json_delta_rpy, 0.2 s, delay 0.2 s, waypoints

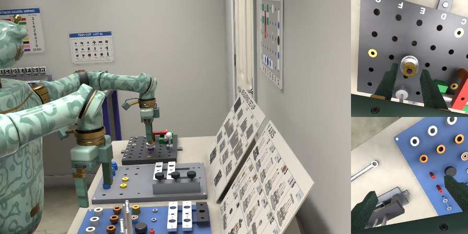R 447 -238 167, -1 0 -100, 17 99 0, 110. L 426 482 62, 0 0 -100, -11 99 0, 37. Base. Camera 785 -1147 599, -15 95 -27, 99 14 -6

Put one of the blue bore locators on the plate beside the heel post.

{"right": {"position": {"x": -0.1, "y": -0.7, "z": -0.3}}, "left": {"position": {"x": -6.8, "y": -13.3, "z": 22.3}, "rotation": {"roll": -0.1, "pitch": 0.2, "yaw": -0.1}, "grip": 0.35}}
